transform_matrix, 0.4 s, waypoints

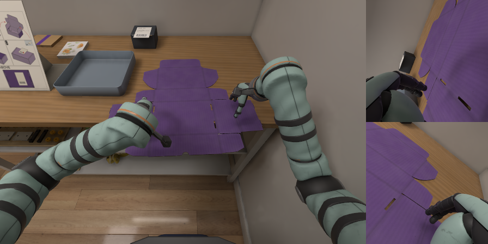R 555 -172 890, -5 17 -98, 100 -7 -6, 68, tips 13 1 105, 18 84 106, 4 78 105. L 497 127 891, 22 32 -92, -98 11 -19, 81, tips 13 11 103, 18 -89 104, 3 -89 106. Base. Head 0 40. Camera 190 0 1281, 61 0 -80, 0 -100 0
right matrix: 0.077 0.996 -0.047 0.555 0.983 -0.068 0.173 -0.172 0.169 -0.060 -0.984 0.890; gripper: 0.068; thumb: 0.013 0.001 0.105; index: 0.018 0.084 0.106; middle: 0.004 0.078 0.105
left matrix: -0.040 -0.975 0.219 0.497 -0.940 0.111 0.323 0.127 -0.340 -0.192 -0.921 0.891; gripper: 0.081; thumb: 0.013 0.011 0.103; index: 0.018 -0.089 0.104; middle: 0.003 -0.089 0.106
base: 0.000 0.000 0.000
head: 0.002 0.699

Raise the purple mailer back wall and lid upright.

right matrix: 0.071 0.997 -0.022 0.587 0.961 -0.062 0.270 -0.178 0.268 -0.040 -0.963 0.893; gripper: 0.059; thumb: 0.013 0.008 0.105; index: 0.018 0.087 0.105; middle: 0.004 0.069 0.105
left matrix: -0.125 -0.907 0.401 0.509 -0.841 0.311 0.442 0.070 -0.526 -0.283 -0.802 0.894; thumb: 0.013 0.010 0.103
